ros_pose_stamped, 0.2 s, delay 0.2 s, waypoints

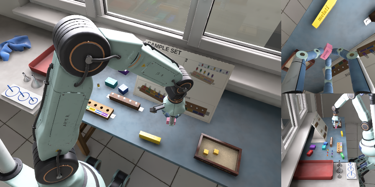R 331 -271 110, 4 -3 -100, 97 26 3, 24, tips 0 -22 147, 16 10 146, -16 10 146. Base. Camera -130 -317 830, 57 24 -78, 41 -91 2
pose: {position: {x: 0.3314, y: -0.2709, z: 0.1104}, orientation: {x: 0.610, y: 0.792, z: 0.001, w: 0.027}}
gripper: {position: 0.0242}
thumb: {thumb_x: 0.0000, thumb_y: -0.0223, thumb_z: 0.1470}
index: {index_x: 0.0162, index_y: 0.0101, index_z: 0.1460}
middle: {middle_x: -0.0162, middle_y: 0.0101, middle_z: 0.1460}
base: {forward: 0.0000, left: 0.0000, turn_left: 0.000}

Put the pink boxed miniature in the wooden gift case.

pose: {position: {x: 0.3148, y: -0.3209, z: 0.1094}, orientation: {x: 0.637, y: 0.770, z: 0.000, w: 0.032}}
gripper: {position: 0.0205}
thumb: {thumb_x: 0.0000, thumb_y: -0.0198, thumb_z: 0.1461}
index: {index_x: 0.0152, index_y: 0.0086, index_z: 0.1453}
middle: {middle_x: -0.0151, middle_y: 0.0086, middle_z: 0.1453}
base: {forward: 0.0005, left: -0.0005, turn_left: -0.001}
